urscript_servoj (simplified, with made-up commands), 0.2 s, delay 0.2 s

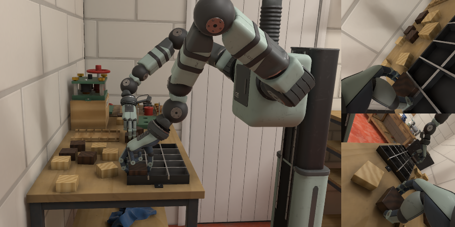R joints 123 38 21 94 4 -41 -110, 485 -218 33, 1 -1 -100, -1 100 -1, 47, tips 13 9 104, 20 69 105, 5 69 105, -8 34 51. L joints 130 20 31 127 35 30 1, 469 149 40, 2 -2 -100, -100 0 -2, 48, tips 14 -8 104, 20 -69 105, 5 -68 105, -8 -36 47. Torso joints 717. Base. Camera 489 1058 404, -12 -97 -22, -99 11 3
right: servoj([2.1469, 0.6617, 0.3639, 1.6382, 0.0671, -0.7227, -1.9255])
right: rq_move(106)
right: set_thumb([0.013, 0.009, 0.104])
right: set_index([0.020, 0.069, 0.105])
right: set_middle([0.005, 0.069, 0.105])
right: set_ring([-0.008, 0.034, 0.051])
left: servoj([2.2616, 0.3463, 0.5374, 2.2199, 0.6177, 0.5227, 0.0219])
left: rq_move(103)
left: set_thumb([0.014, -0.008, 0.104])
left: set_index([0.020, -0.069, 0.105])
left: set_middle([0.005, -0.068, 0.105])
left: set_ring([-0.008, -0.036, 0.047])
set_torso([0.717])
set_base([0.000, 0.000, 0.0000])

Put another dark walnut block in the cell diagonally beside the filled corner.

right: servoj([2.2688, 0.6547, 0.4281, 1.7383, 0.1469, -0.7160, -1.8443])
right: rq_move(153)
right: set_thumb([0.013, 0.025, 0.102])
right: set_index([0.019, 0.062, 0.105])
right: set_middle([0.005, 0.060, 0.103])
right: set_ring([-0.008, 0.034, 0.048])
left: servoj([2.2856, 0.3527, 0.5418, 2.2248, 0.6201, 0.4957, 0.0217])
left: rq_move(91)
left: set_thumb([0.014, -0.005, 0.104])
left: set_index([0.020, -0.071, 0.105])
left: set_middle([0.005, -0.070, 0.105])
set_torso([0.715])
set_base([0.000, 0.000, -0.0001])
